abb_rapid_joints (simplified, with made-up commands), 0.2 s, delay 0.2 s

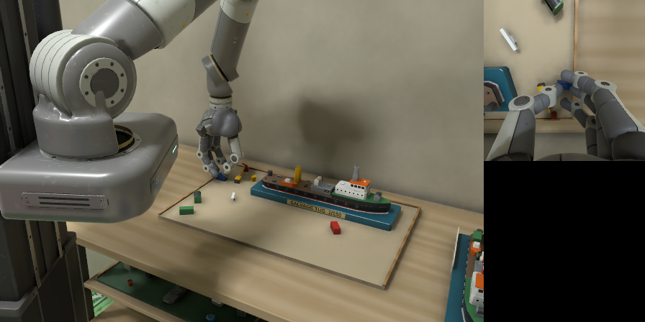R joints -47 56 37 101 -64 47 -49, 201 531 45, 1 1 -100, -86 50 0, 11, tips 0 -14 175, 30 2 175, 0 20 178, -30 3 175. Torso joints 868. Base. Camera 332 -660 567, -6 92 -39, 100 7 1
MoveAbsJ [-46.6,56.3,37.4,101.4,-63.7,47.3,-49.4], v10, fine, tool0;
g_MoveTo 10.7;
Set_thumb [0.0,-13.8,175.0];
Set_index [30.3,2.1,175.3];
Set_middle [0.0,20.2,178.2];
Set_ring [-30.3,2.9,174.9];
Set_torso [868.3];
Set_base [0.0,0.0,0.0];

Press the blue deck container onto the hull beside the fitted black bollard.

MoveAbsJ [-45.7,56.4,37.4,101.3,-63.5,47.3,-50.4], v20, fine, tool0;
g_MoveTo 0.0;
Set_thumb [0.0,1.1,167.8];
Set_index [30.3,0.8,174.8];
Set_middle [0.0,10.0,175.2];
Set_ring [-30.3,1.8,174.5];
Set_base [0.2,0.0,0.0];
